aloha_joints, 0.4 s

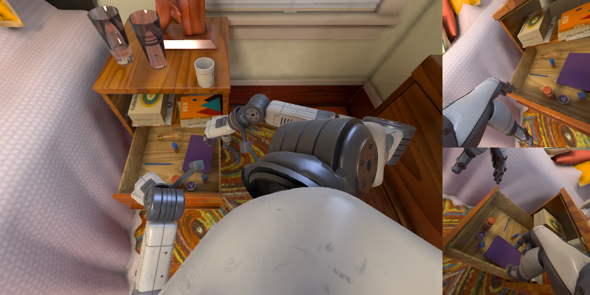R joints -42 53 19 120 64 -45 -26, 308 -301 249, 5 -5 -100, 84 54 1, 23, tips 15 20 125, 16 73 126, 6 44 74, -10 40 66, -22 39 60. L joints 5 -1 -59 113 -27 -96 52, 318 -64 260, 0 0 -100, -100 0 0, 96, tips 15 12 123, 21 -106 124, 4 -106 125, -13 -107 122, -28 -104 102. Torso joints 291. Head -50 60. Camera 83 -52 799, 32 -39 -86, -77 -64 0
[0.095, -0.021, -1.034, 1.968, -0.479, -1.668, 0.907, 1.00, 0.015, 0.012, 0.123, 0.021, -0.106, 0.124, 0.004, -0.106, 0.125, -0.013, -0.107, 0.122, -0.028, -0.104, 0.102, -0.737, 0.917, 0.339, 2.101, 1.124, -0.785, -0.460, 0.24, 0.015, 0.020, 0.125, 0.016, 0.073, 0.126, 0.006, 0.044, 0.074, -0.010, 0.040, 0.066, -0.022, 0.039, 0.060, 0.291, -0.880, 1.040]

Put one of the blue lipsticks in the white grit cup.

[0.095, -0.021, -1.034, 1.968, -0.479, -1.668, 0.907, 1.00, 0.015, 0.012, 0.123, 0.021, -0.106, 0.124, 0.004, -0.106, 0.125, -0.013, -0.107, 0.122, -0.028, -0.104, 0.102, -0.550, 0.996, 0.047, 2.033, 1.194, -0.737, -0.702, 0.01, 0.016, 0.039, 0.121, 0.017, 0.054, 0.121, 0.006, 0.044, 0.072, -0.010, 0.040, 0.064, -0.021, 0.039, 0.057, 0.291, -0.880, 1.041]
